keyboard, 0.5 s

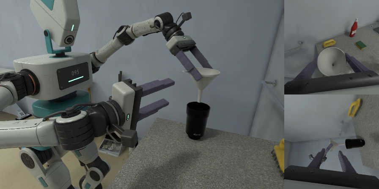R 68 170 455, 74 -4 67, -13 97 21, 58. L 230 156 624, 56 69 -46, -63 0 -78, 110. Camera 1342, 0 36 93, 100 -1 0

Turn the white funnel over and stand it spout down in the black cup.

L> f61 x3
